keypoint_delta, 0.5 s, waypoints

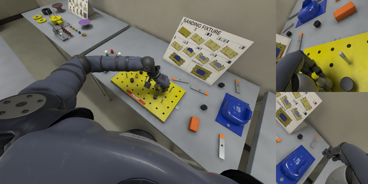R 549 261 58, 0 100 0, 43 0 90, 96, tips 15 -12 123, 21 106 124, 4 106 125, -13 107 122, -28 104 102. L 143 526 299, 0 100 0, -98 0 19, 9, tips 15 -30 124, 15 -63 125, 7 -45 63, -10 -43 56, -22 -42 51. Base. Head 21 61. Camera 579, 0 88 48, 100 0 0

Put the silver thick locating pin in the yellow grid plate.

R500500500t500500500i500500500m500500500r500500500l500500500 L500507500505500500496500501t500501500i500499500m500500500r500500500l501500500 B500500500
